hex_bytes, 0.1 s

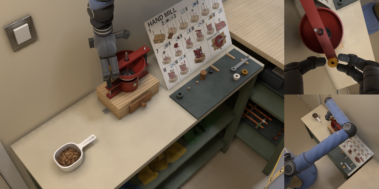R -118 879 825, 0 100 0, 28 0 -96, 29, tips 0 -26 159, 15 26 160, -15 25 160. Base. Camera 1095, 0 78 63, 100 0 0

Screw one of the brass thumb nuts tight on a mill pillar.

7F97FF8018008015A7D2D800800800800800800800800800800800800
